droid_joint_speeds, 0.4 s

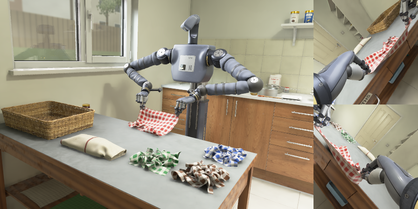R joints 32 69 -84 134 -32 -46 90, 407 -168 103, 43 17 -89, 81 37 46, 0, tips 15 43 124, 25 50 125, 6 47 126, -10 42 56, -22 42 51. L joints 42 58 -88 135 -13 -55 77, 405 110 107, 32 -16 -93, -83 42 -36, 0, tips 11 -45 122, 22 -42 123, 7 -53 128, -10 -43 56, -22 -42 51. Torso joints 755. Base. Camera 1664 813 463, -81 -55 -21, -57 82 4

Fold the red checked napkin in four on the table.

[0.51, 0.06, -0.09, 0.17, 1.26, 0.02, -0.78, 1.00, 0.000, 0.000, 0.000, 0.000, 0.000, 0.000, 0.000, 0.000, 0.000, 0.000, 0.000, 0.000, 0.000, 0.000, 0.000, 0.26, 0.14, -0.03, 0.13, 0.62, 0.00, -0.31, 1.00, 0.000, 0.000, 0.000, 0.000, 0.000, 0.000, 0.000, 0.000, 0.000, 0.000, 0.000, 0.000, 0.000, 0.000, 0.000, 0.000, 0.000, 0.000, 0.000]
